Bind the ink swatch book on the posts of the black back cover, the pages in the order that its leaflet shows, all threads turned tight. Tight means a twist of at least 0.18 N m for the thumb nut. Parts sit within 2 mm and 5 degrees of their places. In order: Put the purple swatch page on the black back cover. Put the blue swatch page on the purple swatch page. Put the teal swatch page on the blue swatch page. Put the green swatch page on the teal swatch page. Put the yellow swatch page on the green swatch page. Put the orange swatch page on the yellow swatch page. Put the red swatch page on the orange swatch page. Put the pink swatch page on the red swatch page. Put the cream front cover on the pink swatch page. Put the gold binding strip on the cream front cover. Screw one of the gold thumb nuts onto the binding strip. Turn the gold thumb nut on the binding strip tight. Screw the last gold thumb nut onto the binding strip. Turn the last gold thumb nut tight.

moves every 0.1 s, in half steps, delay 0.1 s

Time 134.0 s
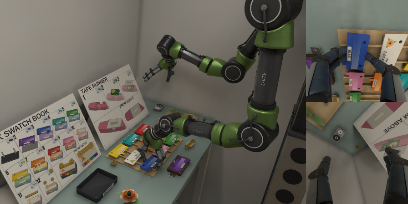C527 R524660629463590523416478451126t500425646i512574647m488574647e608617571 L520707511500600501414500551041t500528645i512470646m488469646e598622450

L530426497
L557440496500498500500
L589460491498496501500
L611472493
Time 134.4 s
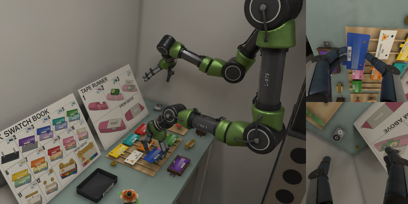C527 R524660629463590523416478451126t500425646i512574647m488574647e608617571 L524695511500600501414499550041t500528645i512470646m488469646e603621446

L623478491500496500500
L625482490502494499500
L611486490
L593492494499496498500
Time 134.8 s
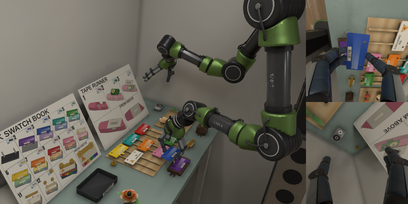C527 R524660629463590523416478451126t500425646i512574647m488574647e608617571 L543691510499600500412499548041t500528645i512470646m488469646e606617431

L564506496
L540520498
L521526497
L511522499
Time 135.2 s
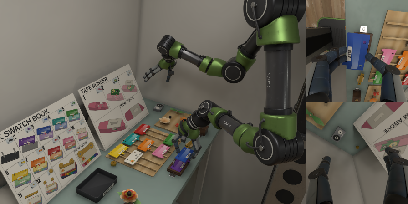C527 R524660629463590523416479451126t500425646i512574647m488574647e607617571 L555691509499600500412499547041t500528645i512470646m488469646e601615423

L504514500
L503510501
hold
hold
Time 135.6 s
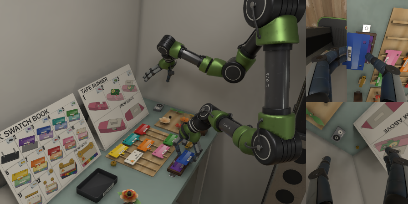C527 R524660629463590523416478451126t500425646i512574647m488574647e608617571 L556695509500600500411500547041t500528645i512470646m488469646e600615423

hold
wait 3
L498500501
L494500506500498500500
L491500509
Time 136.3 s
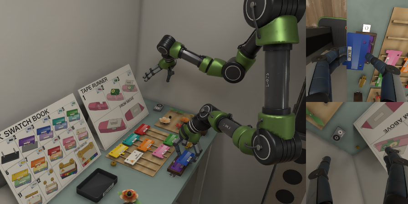C527 R524660629463590523416478451126t500425646i512574647m488574647e607617571 L556695509500600500411500547041t500528645i512470646m488469646e600615423

L492500511
L492502511
L494504510
L492504511500498500500
